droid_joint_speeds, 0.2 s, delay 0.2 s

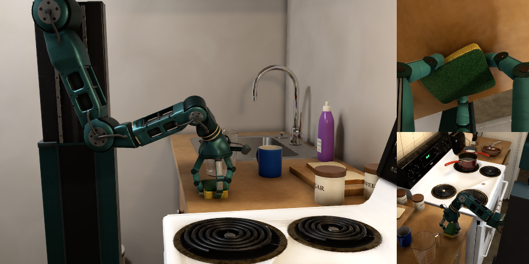R joints -79 12 99 27 -82 139, 110 416 934, 0 0 -100, 54 -84 0, 64, tips 0 -39 153, 35 20 153, -36 21 153. Torso joints 793. Camera 1298 249 1297, -98 10 -16, 10 99 -2

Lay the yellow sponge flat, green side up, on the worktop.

[0.03, -0.01, 0.02, 0.01, -0.02, -0.02, 0.66, 0.000, 0.000, 0.000, 0.000, 0.000, 0.000, 0.000, 0.000, 0.000, 0.000]
